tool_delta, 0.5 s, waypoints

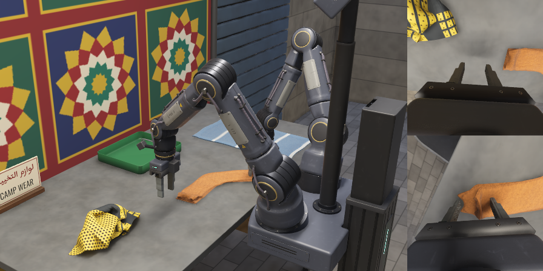R 225 899 1755, -7 100 0, -99 -7 -12, 69. L -119 815 1467, 0 100 0, 51 0 86, 48. Base. Camera 1714, 0 39 92, 100 -1 0

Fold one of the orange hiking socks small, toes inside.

R500518504499501501461 L500500500500500500500 B500500500
